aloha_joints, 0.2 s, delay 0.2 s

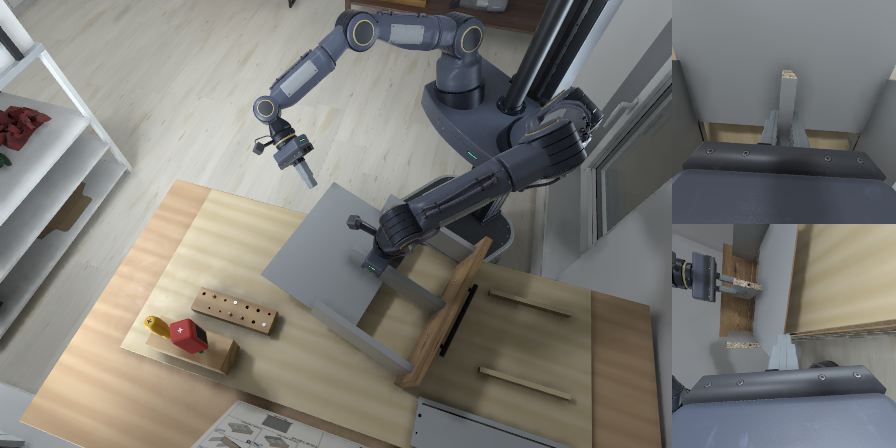R joints 8 70 4 40 34 80 137, 660 -83 128, -5 84 -53, 43 -46 -77, 0. L joints 8 58 16 53 -26 67 -58, 659 201 116, 8 -17 -98, -92 -40 0, 15. Torso joints 560. Base. Camera 947 489 988, -27 -43 -86, -83 56 -2
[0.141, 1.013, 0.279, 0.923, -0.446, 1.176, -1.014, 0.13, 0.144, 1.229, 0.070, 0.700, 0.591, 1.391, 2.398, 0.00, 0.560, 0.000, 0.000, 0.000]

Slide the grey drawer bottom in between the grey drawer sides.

[0.142, 1.006, 0.280, 0.928, -0.445, 1.177, -1.013, 0.00, 0.210, 1.232, 0.161, 0.824, 0.763, 1.167, 2.410, 0.00, 0.560, 0.000, 0.000, 0.000]
